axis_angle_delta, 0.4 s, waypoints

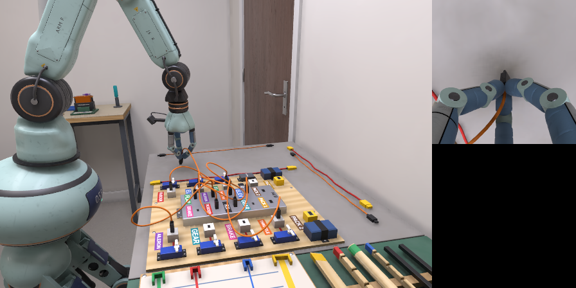R 326 45 51, -1 12 -99, 75 66 8, 2, tips 0 -8 146, 8 5 147, -8 4 147. Base. Camera 302 -831 367, 15 94 -31, 98 -17 -4

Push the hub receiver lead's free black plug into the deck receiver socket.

position: 0.1 0.3 -1.3; rotation: -0.92 -0.38 -0.05 10.0; gripper: 0.1; thumb: 0.0 0.1 0.0; index: -0.2 -0.1 -0.1; middle: 0.1 -0.1 0.0
base: 0.0 0.0 0.0
